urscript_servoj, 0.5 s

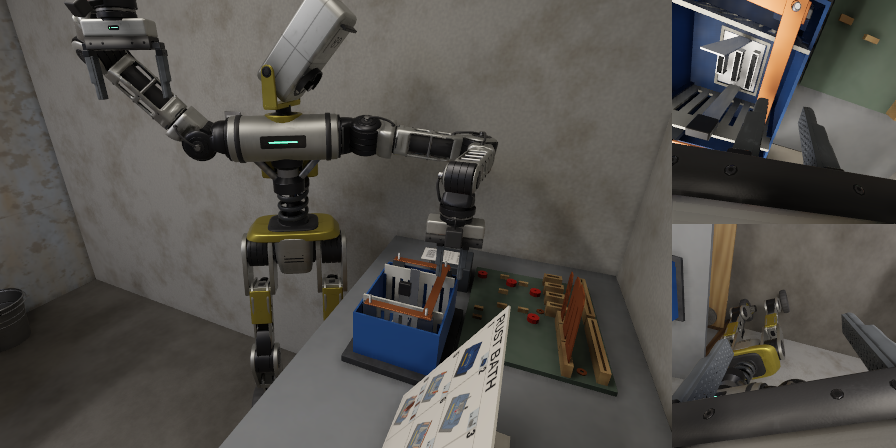R joints -9 138 49 92 -37 112 -141, 313 -256 564, 0 0 -100, 0 -100 0, 110. L joints 65 74 -66 108 -96 91 11, 398 363 191, 0 -1 -100, 38 93 -1, 32. Torso joints 472. Base. Camera 1070 90 601, -92 4 -39, 5 100 -2
servoj([-0.1639, 2.4127, 0.8533, 1.5976, -0.6399, 1.9470, -2.4668]) # right
rq_move(0) # right
servoj([1.1426, 1.2919, -1.1581, 1.8875, -1.6753, 1.5967, 0.1843]) # left
rq_move(181) # left
set_torso([0.472])
set_base([0.000, 0.000, 0.0000])

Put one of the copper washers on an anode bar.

servoj([1.0317, 1.5258, -1.1613, 1.7233, -1.6088, 1.4455, 0.3305]) # left
set_base([0.000, 0.000, 0.0001])
